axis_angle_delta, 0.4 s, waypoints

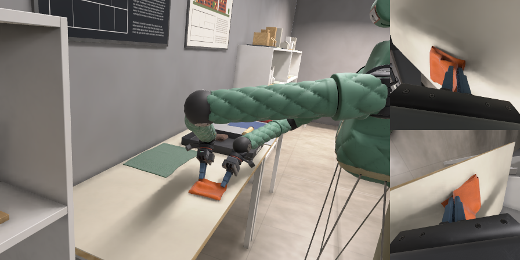R 589 50 23, 12 67 -74, 0 74 67, 2. L 696 54 33, -18 58 -80, 2 -81 -59, 10. Base. Camera 246 1229 618, 38 -88 -28, -91 -42 8

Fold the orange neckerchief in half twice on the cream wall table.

right position: 0.0 0.0 0.0; gripper: 1.7
left position: 0.0 -0.1 0.0; rotation: 1.00 -0.03 -0.03 0.1; gripper: 1.7
base: 0.0 0.0 0.0
